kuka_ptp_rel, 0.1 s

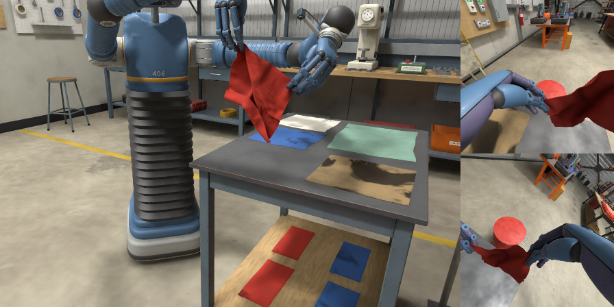R joints 117 -4 -87 50 -111 99 -86, 919 169 1123, 3 14 -99, 74 -67 -7, 0, tips 14 35 143, 24 46 144, 6 46 143, -11 42 137. L joints 99 42 -75 62 108 -59 24, 988 293 1028, -10 -63 -77, -99 11 3, 0, tips 15 -34 144, 24 -47 143, 6 -46 143, -11 -42 138. Torso joints 236. Camera 1753 -79 1141, -91 25 -34, 26 97 2

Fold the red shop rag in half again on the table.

R: PTP_REL {A1 -0.17, A2 0.22, A3 -0.19, A4 0.38, A5 0.11, A6 -0.42, A7 -2.03}
L: PTP_REL {A1 1.01, A2 -1.48, A3 -0.26, A4 -2.47, A5 -0.37, A6 -3.19, A7 -3.83}
